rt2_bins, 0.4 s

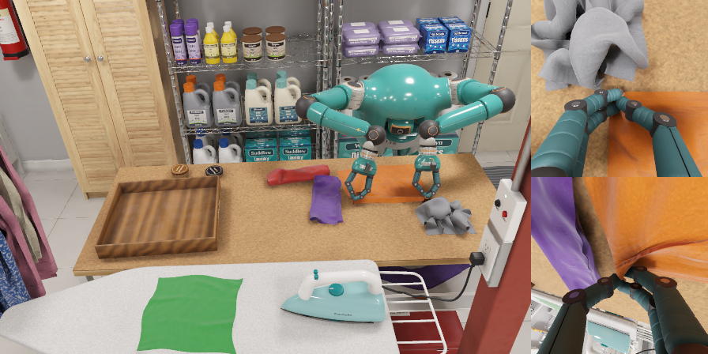R 613 -266 31, 41 -32 -86, 5 94 -32, 0, tips 0 -4 142, 12 8 146, -12 2 144. L 605 -7 29, 43 -2 -90, -5 -100 0, 0, tips 0 4 142, 12 -5 145, -12 -6 145. Base. Camera 1974 -479 1102, -81 -7 -58, -4 100 -5

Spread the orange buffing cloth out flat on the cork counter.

0 133 125 126 130 126 128 255 128 128 128 128 128 128 128 128 128 130 125 126 128 126 128 255 128 128 128 128 128 128 128 128 128 128 128 128
